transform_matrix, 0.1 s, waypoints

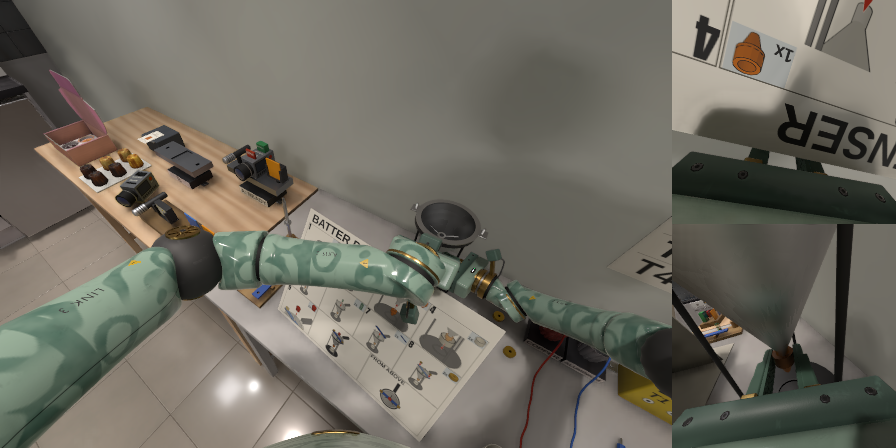R 540 -264 938, 72 67 -17, 68 -73 1, 25. L 434 -191 1091, 62 -44 -65, 56 83 -3, 28. Base. Head 0 47. Camera 105 -1 1536, 68 0 -73, -1 -100 0
right matrix: 0.118 0.684 0.720 0.540 0.127 -0.730 0.672 -0.264 0.985 0.012 -0.173 0.938; gripper: 0.025
left matrix: -0.548 0.561 0.620 0.434 0.345 0.828 -0.443 -0.191 -0.762 -0.029 -0.647 1.091; gripper: 0.028
base: 0.000 0.000 0.000
head: -0.005 0.821

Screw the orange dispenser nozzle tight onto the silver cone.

right matrix: 0.126 0.680 0.722 0.540 0.125 -0.733 0.668 -0.264 0.984 0.006 -0.178 0.937; gripper: 0.020
left matrix: -0.550 0.563 0.617 0.434 0.344 0.826 -0.447 -0.190 -0.761 -0.033 -0.648 1.092
